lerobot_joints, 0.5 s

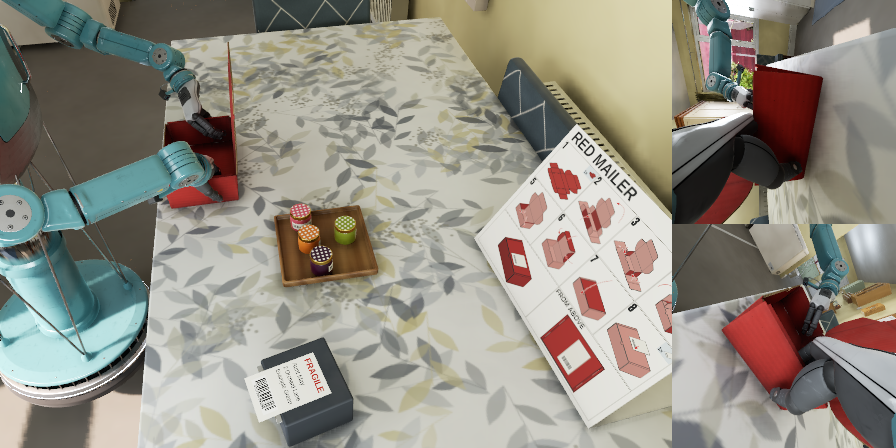R joints 39 28 -42 78 74 -58 -79, 521 -130 24, 31 7 -95, -3 100 6, 4, tips 16 38 123, 21 57 124, 4 57 124. L joints 28 29 -41 85 77 -35 -100, 529 97 28, 66 -18 -73, 12 98 -14, 5, tips 22 -37 123, 20 -57 124, 4 -57 124. Torso joints 319. Base. Camera 636 -1051 831, 11 69 -71, 99 -17 -1
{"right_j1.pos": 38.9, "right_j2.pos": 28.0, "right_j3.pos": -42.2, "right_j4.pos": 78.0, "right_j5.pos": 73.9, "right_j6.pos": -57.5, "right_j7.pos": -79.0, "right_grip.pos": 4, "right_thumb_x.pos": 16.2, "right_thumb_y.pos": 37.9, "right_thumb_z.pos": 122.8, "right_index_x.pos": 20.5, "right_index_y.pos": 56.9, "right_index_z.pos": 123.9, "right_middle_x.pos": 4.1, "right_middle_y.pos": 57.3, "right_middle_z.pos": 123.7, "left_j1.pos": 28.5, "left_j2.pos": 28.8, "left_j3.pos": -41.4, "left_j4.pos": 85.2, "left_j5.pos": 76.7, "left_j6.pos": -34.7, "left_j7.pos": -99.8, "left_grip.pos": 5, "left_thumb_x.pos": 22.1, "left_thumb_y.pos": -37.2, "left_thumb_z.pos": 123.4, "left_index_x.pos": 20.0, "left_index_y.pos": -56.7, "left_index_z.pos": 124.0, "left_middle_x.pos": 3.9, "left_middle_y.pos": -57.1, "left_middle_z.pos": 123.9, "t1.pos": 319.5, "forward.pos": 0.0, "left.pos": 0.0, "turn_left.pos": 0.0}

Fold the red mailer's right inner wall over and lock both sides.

{"right_j1.pos": 39.1, "right_j2.pos": 27.5, "right_j3.pos": -42.3, "right_j4.pos": 76.9, "right_j5.pos": 74.3, "right_j6.pos": -57.5, "right_j7.pos": -79.6, "right_grip.pos": 0, "right_thumb_x.pos": 21.2, "right_thumb_y.pos": 53.9, "right_thumb_z.pos": 116.8, "right_index_x.pos": 20.2, "right_index_y.pos": 48.0, "right_index_z.pos": 120.4, "right_middle_x.pos": 4.3, "right_middle_y.pos": 52.7, "right_middle_z.pos": 122.0, "left_j1.pos": 24.9, "left_j2.pos": 27.7, "left_j3.pos": -41.0, "left_j4.pos": 83.3, "left_j5.pos": 81.7, "left_j6.pos": -28.3, "left_j7.pos": -113.5, "left_grip.pos": 0, "left_thumb_x.pos": 17.3, "left_thumb_y.pos": -52.1, "left_thumb_z.pos": 117.4, "left_index_x.pos": 20.3, "left_index_y.pos": -49.4, "left_index_z.pos": 121.2, "left_middle_x.pos": 3.9, "left_middle_y.pos": -54.0, "left_middle_z.pos": 122.8, "t1.pos": 318.7, "forward.pos": 0.0, "left.pos": -0.2, "turn_left.pos": 0.0}
